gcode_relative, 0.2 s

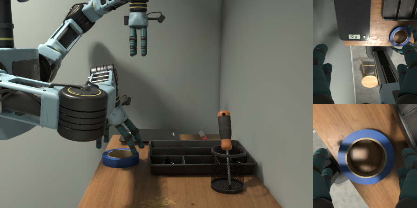R 362 48 954, 14 23 -96, 87 -50 1, 112, tips 19 -66 131, 19 66 131, -19 66 131, -19 -66 131. L 416 245 1229, 0 0 -100, 0 -100 0, 112, tips 19 66 131, 19 -66 131, -19 -66 131, -19 66 131. Camera 476 -940 1250, 0 99 -17, 100 0 -1

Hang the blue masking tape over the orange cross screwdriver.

T1 G91 G1 X-0.1 Y-1.1 Z0.4
T2 G91 G1 X-1.6 Y-1.2 Z0.4
